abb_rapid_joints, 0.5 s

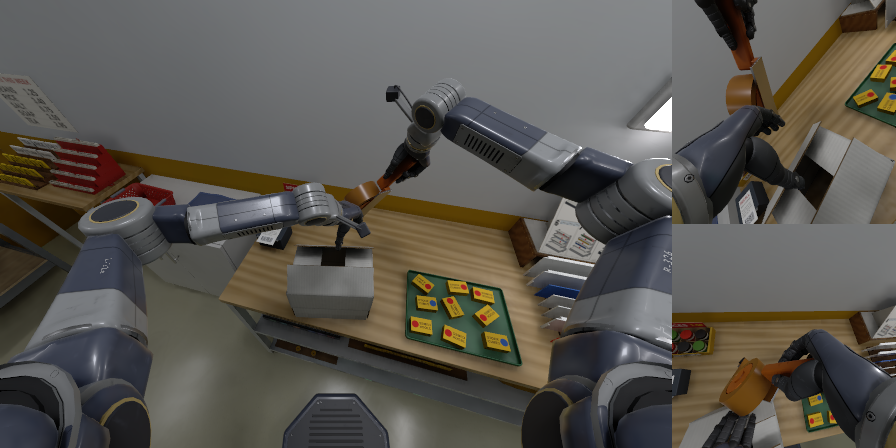R joints 33 99 -84 73 78 -79 93, 633 -151 467, 4 44 -90, 71 -64 -29, 15, tips 18 33 124, 19 64 125, 5 62 126, -12 50 117, -17 32 81. L joints 22 82 -93 92 54 -56 46, 527 -36 339, 5 -3 -100, -82 56 -6, 87, tips 15 4 125, 21 -98 125, 4 -98 125, -12 -97 122, -27 -99 105. Torso joints 822. Base. Head 0 47. Camera 116 0 832, 67 0 -74, 0 -100 0
T_ROB_R: MoveAbsJ [33.2,99.3,-83.6,73.3,77.6,-79.2,93.3], vmax, fine, tool0;
T_ROB_R: g_MoveTo 15.1;
T_ROB_R: Set_thumb [18.0,33.1,123.6];
T_ROB_R: Set_index [18.7,64.1,124.9];
T_ROB_R: Set_middle [4.5,62.3,125.5];
T_ROB_R: Set_ring [-11.8,50.1,117.5];
T_ROB_R: Set_little [-17.0,31.5,81.4];
T_ROB_L: MoveAbsJ [21.6,82.0,-93.0,92.4,53.9,-56.4,46.1], vmax, fine, tool0;
T_ROB_L: g_MoveTo 86.9;
T_ROB_L: Set_thumb [14.8,4.2,124.7];
T_ROB_L: Set_index [20.8,-97.7,125.3];
T_ROB_L: Set_middle [4.2,-97.8,125.4];
T_ROB_L: Set_ring [-12.4,-97.3,121.7];
T_ROB_L: Set_little [-27.5,-98.9,105.0];
Set_torso [822.3];
Set_base [0.0,0.0,0.0];
Set_head [0.0,47.5];

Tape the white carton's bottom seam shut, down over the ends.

T_ROB_R: MoveAbsJ [47.0,98.6,-78.6,82.2,85.4,-85.1,109.5], vmax, fine, tool0;
T_ROB_R: g_MoveTo 0.6;
T_ROB_R: Set_thumb [17.9,73.9,100.9];
T_ROB_R: Set_index [20.5,41.1,115.6];
T_ROB_R: Set_middle [4.4,45.0,118.3];
T_ROB_R: Set_ring [-11.2,48.3,116.6];
T_ROB_R: Set_little [-16.9,31.6,82.2];
T_ROB_L: MoveAbsJ [7.1,75.2,-94.6,88.7,38.0,-77.8,81.6], vmax, fine, tool0;
T_ROB_L: g_MoveTo 86.5;
T_ROB_L: Set_thumb [14.8,4.1,124.8];
T_ROB_L: Set_middle [4.0,-97.6,125.3];
T_ROB_L: Set_ring [-12.4,-98.4,121.4];
Set_torso [823.2];
Set_base [0.0,-0.2,0.0];
